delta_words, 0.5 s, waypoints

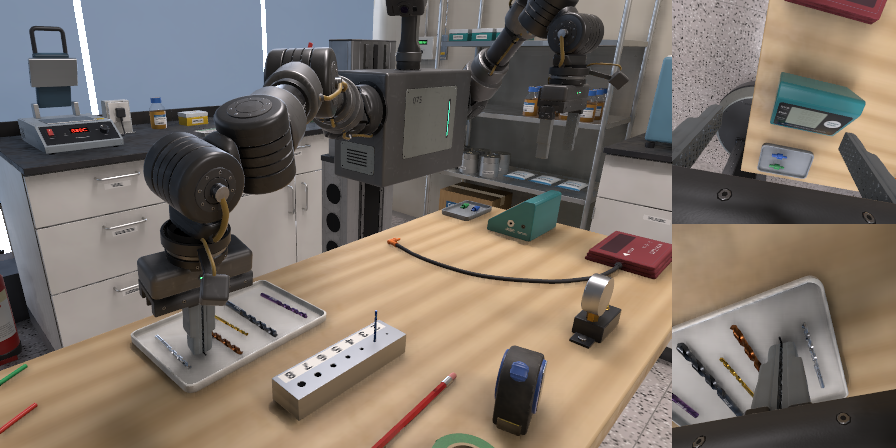R -158 320 467, -10 99 14, -78 0 -63, 1. L 437 175 917, 0 100 0, -73 0 -69, 110. Camera 1192, 0 35 94, 100 -1 0

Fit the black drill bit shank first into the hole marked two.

R right 26 up 16 away 57 ccw 3 close 1 L away 1 tipaway 0
